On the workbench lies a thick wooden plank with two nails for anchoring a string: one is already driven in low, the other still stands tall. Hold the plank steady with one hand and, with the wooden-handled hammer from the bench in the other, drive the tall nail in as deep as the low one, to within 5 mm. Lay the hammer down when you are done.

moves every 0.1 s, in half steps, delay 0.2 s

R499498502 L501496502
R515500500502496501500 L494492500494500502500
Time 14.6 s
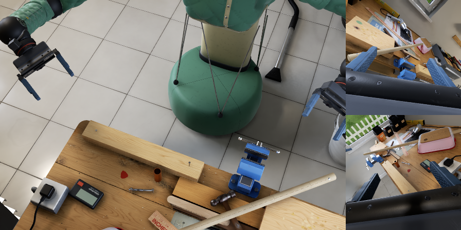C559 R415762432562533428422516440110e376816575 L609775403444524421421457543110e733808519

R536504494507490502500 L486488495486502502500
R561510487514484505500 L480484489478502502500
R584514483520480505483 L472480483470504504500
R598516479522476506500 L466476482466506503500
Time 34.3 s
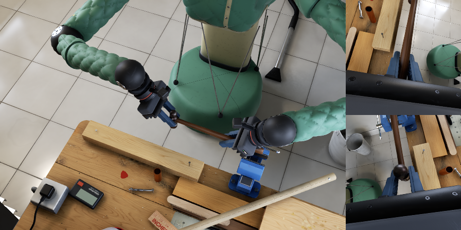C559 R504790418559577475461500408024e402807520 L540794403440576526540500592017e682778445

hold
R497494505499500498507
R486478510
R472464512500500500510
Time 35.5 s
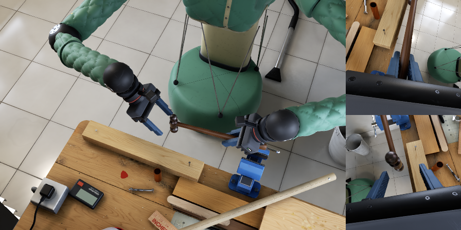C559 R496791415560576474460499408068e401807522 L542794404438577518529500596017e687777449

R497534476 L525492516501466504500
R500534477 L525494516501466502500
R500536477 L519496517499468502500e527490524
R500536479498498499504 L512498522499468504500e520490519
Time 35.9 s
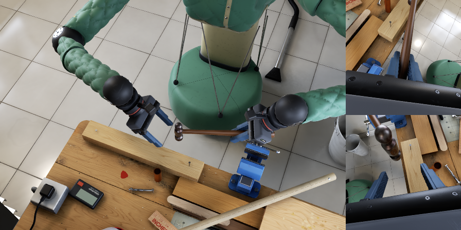C559 R496798409561575474460500408073e403811521 L548793406436576502502500600017e697774456

R504536478e523526487 L503500524499468504500
R509538479e527528484 L493506527499468504500
R517542481 L485510529499468504500
R526538482 L478510533497466505500
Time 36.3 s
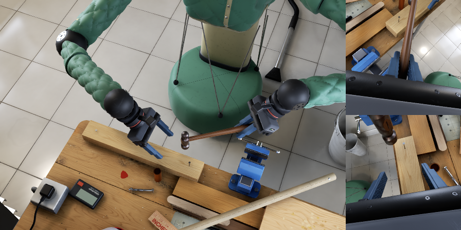C559 R496807404561574474461499408077e406815520 L551794410437576484476500597017e703772461

R532538487 L477514536497468505500
R532538487 L477514536497468505500e476506480
R530536490 L475514536497468505500
R525528493500502500460 L474512534497470505500
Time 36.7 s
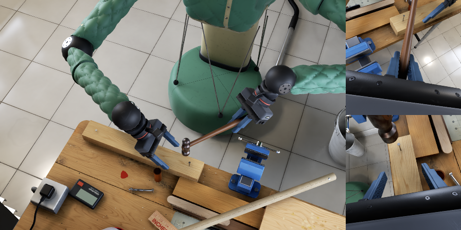C559 R502816399561574474461499408077e411819517 L547798416442575467451501587017e701773459

R513514496500500500460 L478514533497470505500
R504500501500500500460 L479510531497472503500
R501496502500500500460 L484506525497478503500
R499496502500500500490 L488502518497486503500
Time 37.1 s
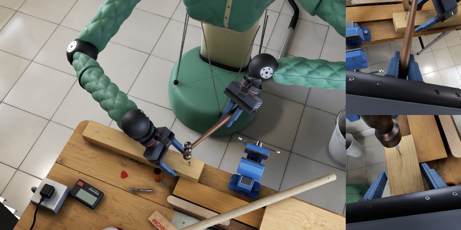C559 R507823397561575474461500408064e414822516 L542802424452573450428500569017e691776452

R499496502498500501490 L494498510
R501496502498500501490 L497496505499498502500
hold
L499494502496500501500
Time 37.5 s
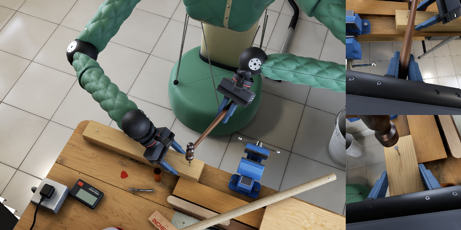C559 R507823397561575474461500408064e414822516 L540803427457572446422500562017e688777449

R499496502
hold
L499496502497500503500
Le500498500
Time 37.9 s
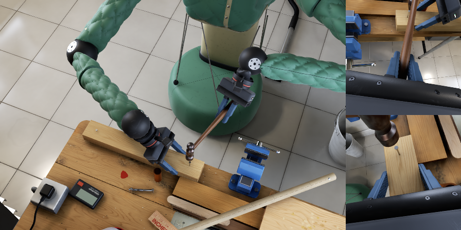C559 R507823397561575474461500408064e414822516 L540803427457572445421500562017e688777449

hold
L499492502
L501494502
R499498504 L504506501500500500500
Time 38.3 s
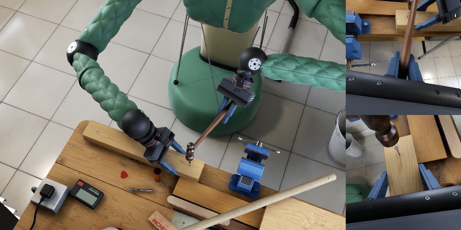C559 R507823397561575474461500408064e414823515 L540804427457572445421500562017e688777449

L503500497498500501500
R499500502 L498424494480500516500
L495376495468500526500
L505538509508500492500e491508496
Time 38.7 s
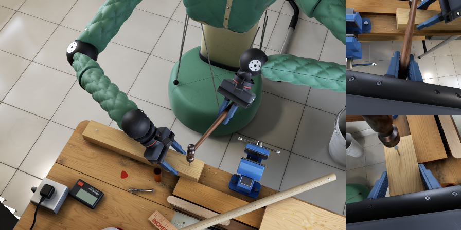C559 R507823397561575474461499408064e414823515 L541804426457572445421500562017e689777450

L511712518553500458500e461542478
L505646511536500471500
L498474499495500504500
R501500504500500500500 L496418499483500513500
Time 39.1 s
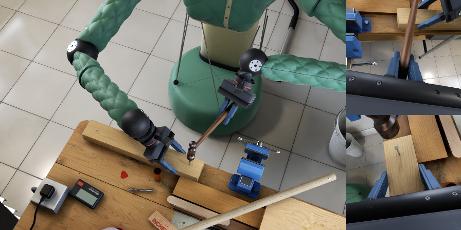C559 R507823397561574474461499408064e414823516 L542813427461578450421500562018e688779449

L496434501485500513500
L493390496471500523500e511480509
L492366494464500527500e513476511
L502532508509500493500e491510496
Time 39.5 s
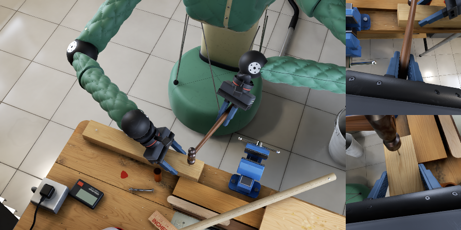C559 R507823397561574474461500408064e414822516 L541806426458573446421500562018e689778450

L511712518555500458500e458548476
L507640509534500474500
R498500501 L498478499495500504500
L496418499483500513500
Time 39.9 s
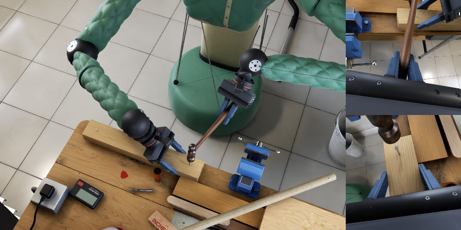C559 R507823397561575474461500408064e414822516 L541813427461578450421500562018e688779449

R501500504 L496434501485500513500
L493390496471500523500e515480510
L493366496464500527500e518476512
L502536508508500492500e490510494
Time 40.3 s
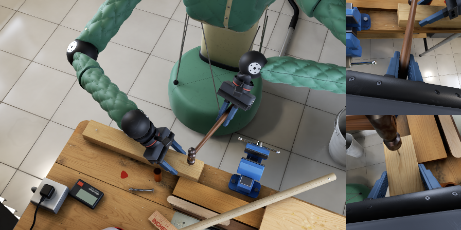C559 R507823397561574474461500408064e414823516 L541806426458573446421500562018e689778450

L511712518553500458500e463550477
R498500501 L507644510536500473500
L498474499495500504500
L495418497483500513500
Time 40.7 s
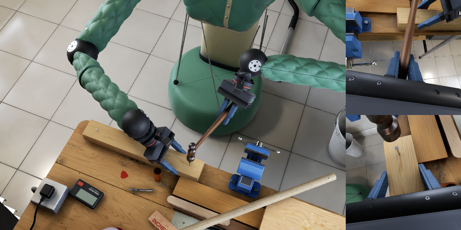C559 R507823397561575474461500408064e414822515 L542818427463580453421500562018e687780449

R501498504 L494432502485500513500
L493392496473500522500e511478509
L492366494464500527500e518472512
L504534507507500494500e493508498
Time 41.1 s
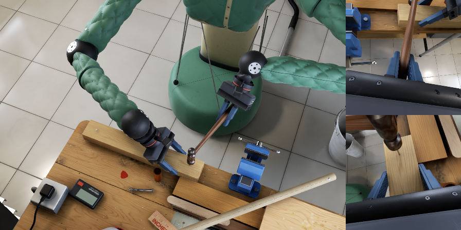C559 R507823397561575474461500408064e414822516 L541803426457571445421500562018e690776450

L514716519555500458500e461552478
R498500499 L507646510538500471500
L496472499495502504500
R500498506 L496418499481500514500
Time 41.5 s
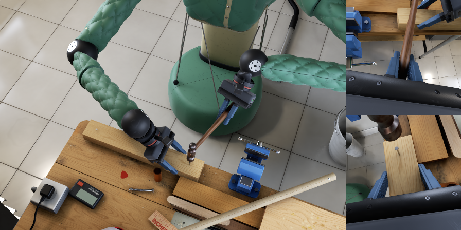C559 R507823398561575474461500408064e414823516 L542814427461578450421500561018e688779449

L496432501483500513500
R499498502 L493392496473500522500e511480509
L492368494466500526500e513472511
L502538508508500492500e490512494
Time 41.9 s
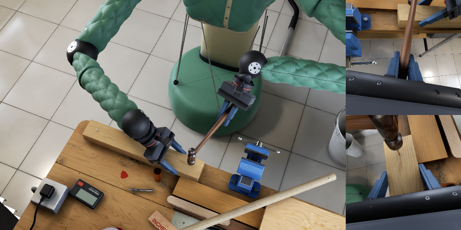C559 R507823397561574474461500408064e414823516 L541806426458573446421500562018e689778450

L511714518553500458500e463554477
L507640509534500474500
R498498501 L498474499495500504500
L496418501483500513500
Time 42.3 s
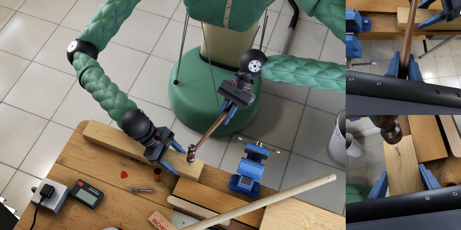C559 R507824397561575474461500408063e414823516 L541814427462578450421500562018e688779449

R502498506 L494434502485500513500
L492390494471500523500e511478509
L494368493464500527500e520472513
R499498502 L505536509509500493500e493510498
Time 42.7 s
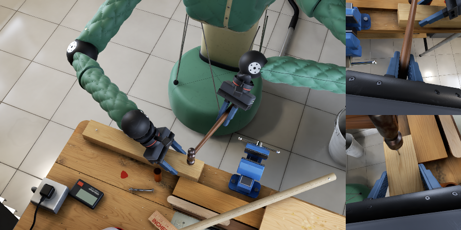C559 R507824397561574474461500408064e414823516 L541806426458573446421500562018e689778450

L512714520555500458500e458552476
L505638509534500474500
R498498501 L496472499493500504500
L496418499483500513500
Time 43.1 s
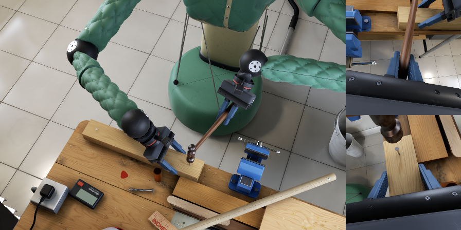C559 R507824397561574474461500408064e414823516 L542814427462578451421500562018e688779449

R501498504 L496430501485500513500
L493390496471502523500e511478511
L492368494464500527500
L504540507509500493500e489512497
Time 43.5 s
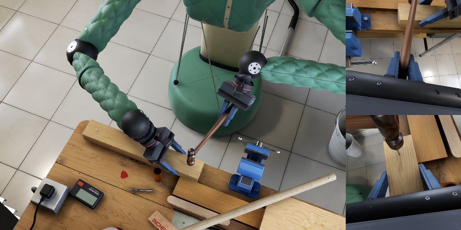C559 R507824397561574474461500408064e414823516 L541806426458573446421500561018e689778450

L511712518553500458500e458550476
R498498501 L507644510536500471500
L498474499497500503500
R500498506 L496418499483500513500
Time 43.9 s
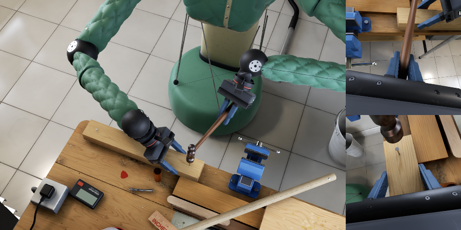C559 R507824397561574474461500408064e414823516 L542814427461577450421500562018e688779449

L496444501486500510500
R499498502 L496464499490500507500
L496472499491500507500
L498482501
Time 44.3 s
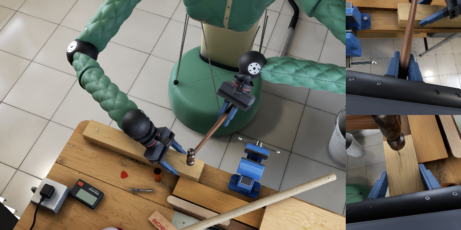C559 R507824397561575474461500408064e414823516 L541807426459574447421500562018e689778450

hold
hold
L499494502
L499496504
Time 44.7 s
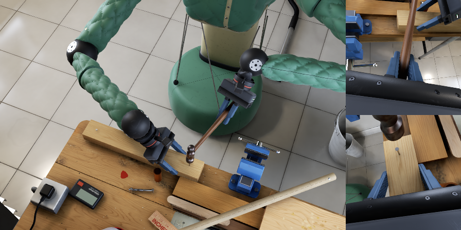C559 R507824397561575474461500408064e414822516 L541804426457572445421500562017e689777450

L500508508500500500500e496500499
R499500502 L501508512
L495432505480500516500
L494382500468500526500
L503538510508500492500e495510495
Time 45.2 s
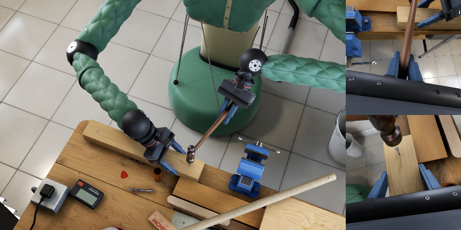C559 R507824397561575474461500408064e414823516 L541800427455568442421500561017e690776450

L512712520553500458500e461546478
R498500499 L505640511536500473500
L498472499495502504500
L496416499483502513500
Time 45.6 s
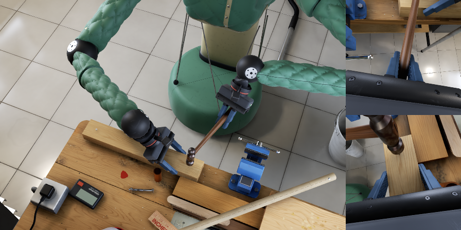C559 R507824397561574474461500408064e414823516 L542820429464581454421500562018e688780449

R502500506 L496430501483500513500
R501500504 L492392494471500523500e511478509
L492370494466500526500e518472512
L504538507508500492500e493510496
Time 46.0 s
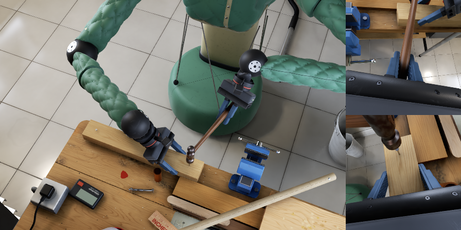C559 R507824397561574474461500408064e414822516 L541805427457571445421500562018e689778450

L512714520553500458500e458550476
L505638511534500474500e470536483
R498500501 L498472499495500504500
L496420499483500513500
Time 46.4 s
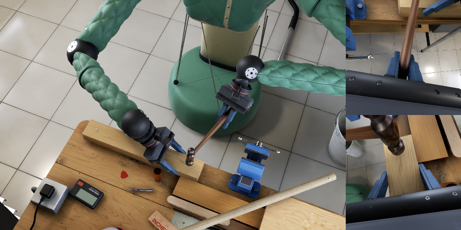C559 R507824397561574474461500408064e414823516 L542820429464581454422500562018e688779449

R501500504 L494434502485500513500
L492392494473500522500e511480509
L494368493466500526500
L504540507509500493500e493512498
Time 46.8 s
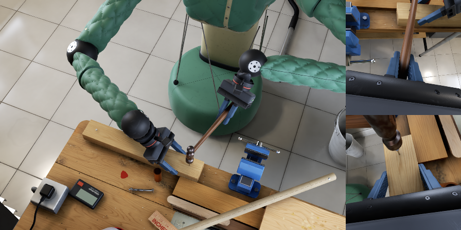C559 R507824397561574474461500408064e414823516 L541805428457572445421500562018e689778450

R499500502 L511714518553500458500e458552476
L505640511536500471500
L496472501495500504500
L496416499481500514500
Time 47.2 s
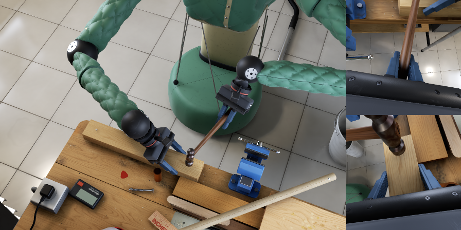C559 R507824397561575474461500408064e414823516 L542820428464581454421500562018e688779449

R502498506 L496432499483500513500
L492392494473500522500e517478510
L492370494466500526500e518470512
R501498502 L503536510509500493500e491512496
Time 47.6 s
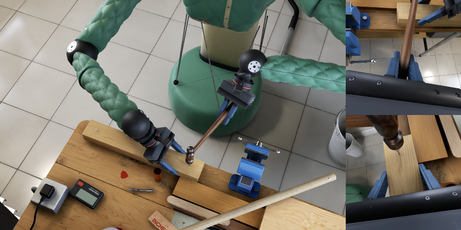C559 R507824397561575474461500408064e414823516 L541805427457572445421500562018e689778450

L512712520553500458500e458554476
R498500499 L507640509534500474500
L497476497495500504500
L496418499482500511500
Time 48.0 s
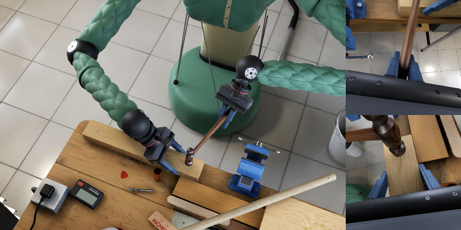C559 R507824397561575474461500408064e414823516 L542820429464581454421500562018e687779449

L494430502482500511500
R499498504 L493392496473500522500e515480510
R501498502 L492368494466500528500e525476514
L504536507509500493500e493514498
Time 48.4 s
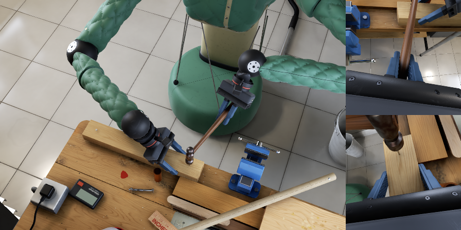C559 R507824397561575474461500408064e414823516 L541805428458572445421501562018e688778449

L513714517553500458500e461552478
L505640511534500474500
R498498501 L496472501493500506500
L496416499481500514500
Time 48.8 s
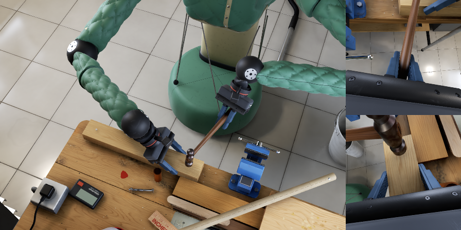C559 R507824397561575474461500408064e414823516 L542821428465582455421500562018e687780449

R500498506 L496432499482500511500
L492392494472500520500e515478508
L492370494466500528500e518474514
L503538510509500493500e495514497
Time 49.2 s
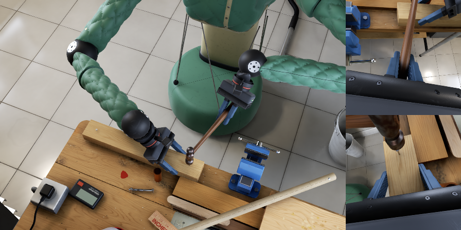C559 R507824397561574474461500408064e414823516 L541805427458572445421501561018e688778449

L512716520553500458500e458552476
L505638509534500474500
R498498501 L498476499495500504500
L498416499481500514500
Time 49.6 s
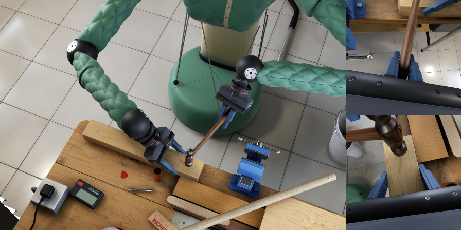C559 R507824397561574474461500408063e414823516 L542821429464581454421500562018e687779449

L496430501483500513500
R499498502 L493392496473500522500e515480510
L492370494466500526500e518476512
L502538508509502493500e493510498
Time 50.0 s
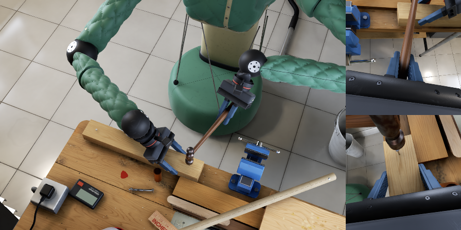C559 R507824397561574474461500408064e414823516 L541805428457572445421500561018e689778450

L511712518553500458500e458552476
L507640509534500472500
R498498501 L496470501493500504500
L496418501483500513500
